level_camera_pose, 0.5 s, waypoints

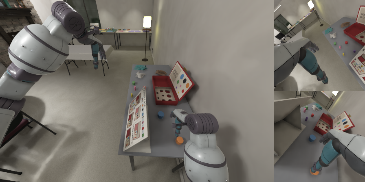R 251 567 308, 0 100 0, 9 0 100, 112, tips 22 -8 153, 30 123 155, 6 125 154. L -236 246 567, 0 100 0, -5 0 -100, 119, tips 21 13 152, 30 -130 154, 6 -130 154. Base. Head 3 41. Camera 741, 0 66 75, 100 0 0
R563642327500600500509500600112t500500500i500500500m500500500 L441561392500600500495500400119t500500500i500500500m500500500 B500500500 E500500

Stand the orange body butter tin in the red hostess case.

R568649323500600500525500597083t500514500i500489500m500487500
